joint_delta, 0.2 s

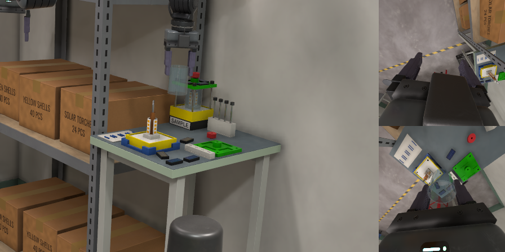R joints 28 53 -81 119 -63 -50 -39, 209 -217 1015, 0 0 -100, -3 -100 0, 59. L joints -3 -9 18 107 -34 -103 15, 392 279 1072, 0 0 -100, 0 -100 0, 94. Torso joints 736. Base. Camera -1610 219 1339, 93 -25 -25, -24 -97 8

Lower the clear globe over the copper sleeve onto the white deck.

R533405471496388471529495 L500500500499500501500500
